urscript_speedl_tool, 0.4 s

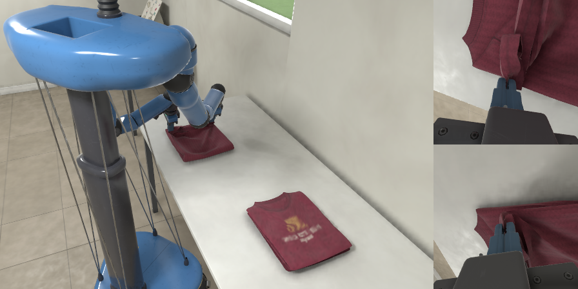R -15 978 1684, -15 93 32, 38 36 -85, 5. L -233 979 1583, -9 96 26, 40 27 -88, 3. Base. Camera 1050, 1 56 83, 100 -2 0

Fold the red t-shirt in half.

speedl(in_tool([-0.003, -0.034, 0.067, 0.04, 0.01, 0.00]), a=5) # right
rq_move(255) # right
speedl(in_tool([-0.004, -0.038, 0.060, 0.00, -0.08, 0.00]), a=5) # left
rq_move(240) # left
set_base([0.000, 0.000, 0.000])
